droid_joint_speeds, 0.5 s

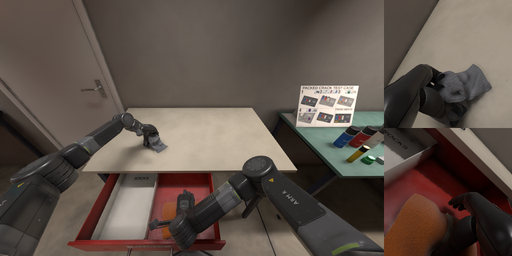R joints 67 4 -123 105 -163 90 -56, 329 40 28, 10 0 -100, 100 0 10, 96, tips 15 -13 123, 21 106 124, 4 107 125, -12 107 121, -28 105 102. L joints 71 33 -69 53 90 -54 -33, 646 227 170, 0 0 -100, -71 70 0, 11, tips 16 -37 122, 21 -62 124, 4 -63 124, -13 -61 122, -28 -62 110. Torso joints 304. Base. Camera 95 1 712, 78 -1 -63, -2 -100 0

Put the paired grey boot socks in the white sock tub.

[0.19, 0.06, 0.12, 0.30, 0.15, 0.15, -0.05, 0.00, 0.002, 0.002, 0.000, 0.000, 0.000, 0.000, 0.000, 0.000, 0.000, 0.000, 0.000, 0.000, 0.000, 0.000, 0.000, 0.01, 0.01, 0.00, 0.02, 0.00, -0.01, 0.01, 0.84, -0.001, 0.012, 0.004, 0.000, -0.002, 0.001, 0.000, -0.001, 0.002, 0.000, 0.002, -0.001, 0.000, 0.002, 0.000, 0.000, 0.000, 0.000, 0.000]
